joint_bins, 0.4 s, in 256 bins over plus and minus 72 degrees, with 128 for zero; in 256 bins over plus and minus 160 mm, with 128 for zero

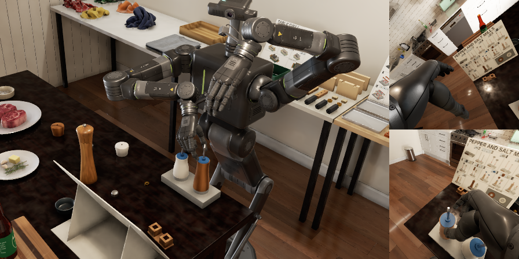R joints 80 14 -83 129 44 -78 109, 295 134 195, -15 48 -87, 96 28 0, 34, tips 15 13 124, 15 81 126, 7 43 74, -10 41 65, -22 39 59. L joints -4 136 36 100 121 -72 35, 398 279 491, 0 0 -100, -100 0 0, 96, tips 15 12 123, 21 -106 124, 4 -106 125, -13 -107 122, -28 -104 102. Torso joints 381. Base. Camera 1270 932 1056, -65 -56 -52, -68 73 7

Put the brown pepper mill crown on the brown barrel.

131 142 135 133 135 123 129 113 128 123 128 128 132 128 128 128 128 128 127 129 128 128 128 128 128 128 128 128 128 128 255 128 128 128 128 128 128 128 128 128 128 128 128 128 128 128 128 128 128 128
